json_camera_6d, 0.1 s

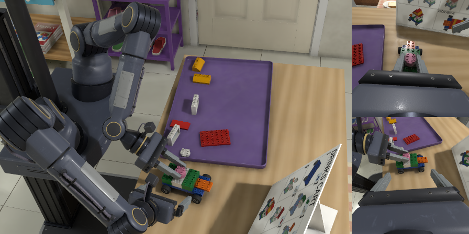R -24 205 1178, 37 -15 92, 91 24 -33, 110. L 9 156 1293, 83 56 8, -39 67 -63, 30. Base. Camera 1093, -7 -71 -71
{"right": {"position": [-0.024, 0.205, 1.178], "rotation": [0.172, -0.960, -0.221, 0.914, 0.239, -0.329], "gripper": 0.110}, "left": {"position": [0.009, 0.156, 1.293], "rotation": [0.405, -0.490, -0.772, -0.393, 0.669, -0.631], "gripper": 0.030}, "base": [0.000, 0.000, 0.000]}

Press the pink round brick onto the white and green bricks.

{"right": {"position": [-0.023, 0.206, 1.177], "rotation": [0.172, -0.960, -0.221, 0.914, 0.239, -0.329], "gripper": 0.110}, "left": {"position": [0.008, 0.158, 1.295], "rotation": [0.420, -0.478, -0.772, -0.401, 0.665, -0.630], "gripper": 0.000}, "base": [0.000, 0.000, 0.000]}
